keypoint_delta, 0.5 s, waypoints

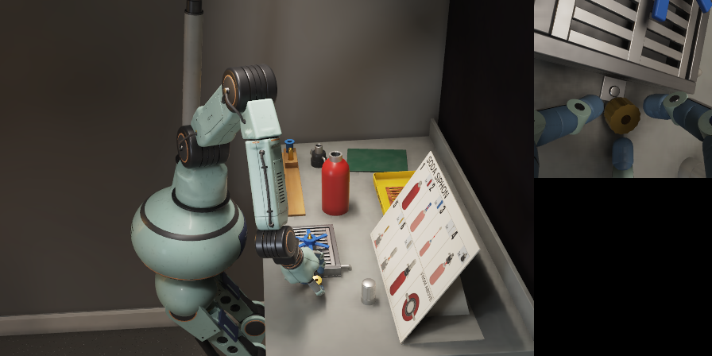R 67 1096 1293, 37 82 44, 93 -28 -25, 37, tips 0 -26 147, 23 13 147, -23 13 147. Base. Camera 1124, -3 52 85, 100 5 0

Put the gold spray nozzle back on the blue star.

R503505502524492494475507507t500508500i491495500m507496500 B500500500
